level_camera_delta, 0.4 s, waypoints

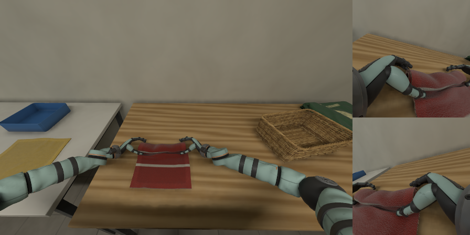R 30 523 394, -90 43 2, 1 -3 100, 69, tips 13 -2 105, 17 79 107, 4 80 105. L -178 524 390, 91 42 3, 2 3 -100, 68, tips 13 1 105, 18 -80 105, 4 -80 105. Base. Head 0 30. Camera 544, 0 64 77, 100 0 0

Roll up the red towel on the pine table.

R500500500500501500482t500514500i501508498m500485500 L500500500500500500472t500486500i500517500m500515500 B500500500 E500501
